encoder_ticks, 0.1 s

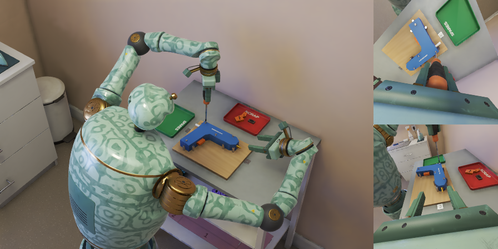R joints 83 46 -52 81 -80 105 -104, 566 -164 123, -24 88 -41, 96 27 -1, 56. L joints 141 24 -99 90 -99 115 -9, 533 91 203, 0 0 -100, 58 81 -1, 31. Torso joints 148. Base. Camera -444 -1041 1514, 43 56 -70, 79 -61 0
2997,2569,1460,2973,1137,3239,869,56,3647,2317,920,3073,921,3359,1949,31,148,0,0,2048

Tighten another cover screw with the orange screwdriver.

2997,2569,1460,2974,1137,3239,869,56,3638,2322,933,3074,904,3372,2285,0,149,0,0,2048
